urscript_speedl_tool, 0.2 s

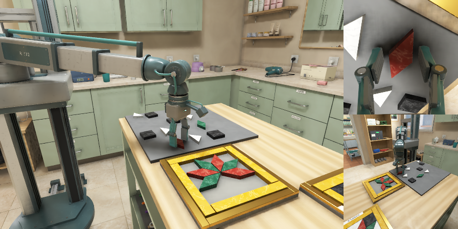R 17 315 630, 0 100 1, -64 1 -77, 50. Base. Camera 346, -1 33 94, 100 3 0

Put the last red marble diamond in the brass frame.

speedl(in_tool([0.000, 0.000, 0.000, 0.00, 0.00, 0.00]), a=5)
rq_move(186)
set_base([0.000, 0.000, 0.00])
